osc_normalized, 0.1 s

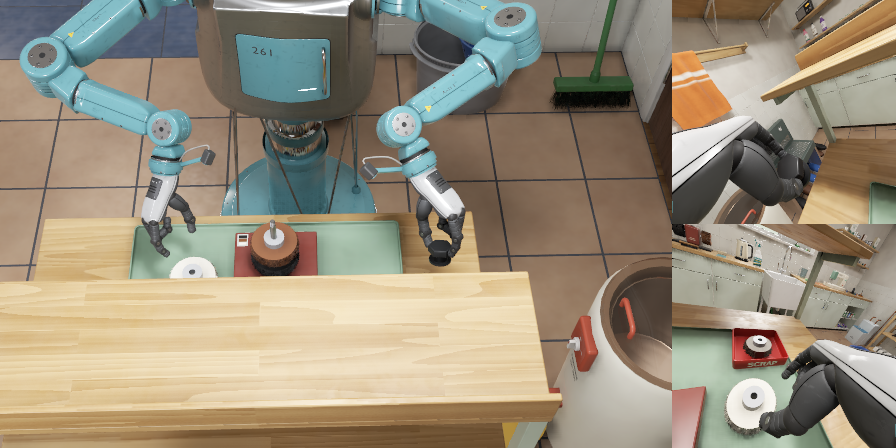R 555 -170 113, 22 32 -92, 83 -56 0, 37, tips 15 11 124, 15 82 125, 6 44 74. L 628 328 257, 40 7 -91, -53 -79 -29, 19, tips 15 -24 124, 15 -71 125, 6 -45 63. Base. Camera 1506 192 1572, -57 -3 -82, -7 100 1

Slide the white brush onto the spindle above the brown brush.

[0.028, 0.020, -0.046, 0.000, 0.000, 0.000, 0.27, 0.000, 0.015, 0.000, -0.001, -0.014, 0.000, 0.000, 0.000, 0.000, 0.000, 0.000, 0.000, 0.000, 0.000, 0.000, 0.91, 0.000, 0.000, 0.000, 0.000, 0.000, 0.000, 0.000, 0.000, 0.000, 0.000, 0.000, 0.000]
